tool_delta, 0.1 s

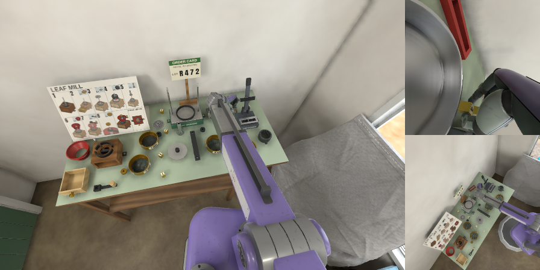R 202 816 731, 65 75 -15, 22 0 98, 4, tips 15 31 122, 16 64 122, 6 36 87, -9 31 79, -18 32 71. Base. Camera 842, 0 83 55, 100 0 0

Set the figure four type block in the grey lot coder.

R502500502500500500496t500505500i500496500m500500500r500500500l501500500 B500500500
